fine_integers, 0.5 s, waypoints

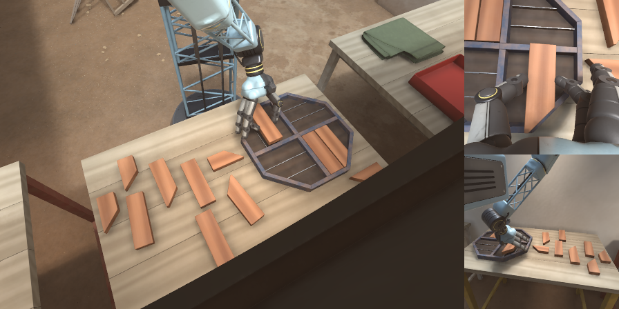R 491 138 869, 56 13 -82, 24 -97 0, 49, tips 0 -37 176, 30 99 175, 0 35 178, -30 99 175. Base. Camera 983 -105 1586, -47 12 -88, 22 97 1
49079,13836,86881,-29110,-3603,-9163,4908,0,-3745,17558,3034,9921,17495,0,3493,17781,-3034,9925,17492,0,0,0

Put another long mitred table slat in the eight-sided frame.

49043,13970,86666,-29108,-3710,-9180,3412,0,-993,16680,3034,9905,17505,0,-515,16188,-3034,9907,17503,8,0,-1
